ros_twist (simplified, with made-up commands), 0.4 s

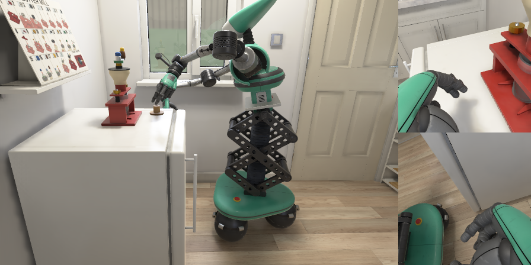R 497 -52 720, -76 -15 -63, 20 87 -45, 17, tips 15 24 124, 15 70 125, 7 43 74, -10 41 66, -21 39 60. L 491 396 935, 48 15 -86, 24 -97 -4, 87, tips 15 4 124, 24 -98 125, 6 -98 126, -10 -40 66, -22 -39 59. Base. Camera 97 1563 1219, 15 -93 -35, -99 -17 2

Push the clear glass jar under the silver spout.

finished: true
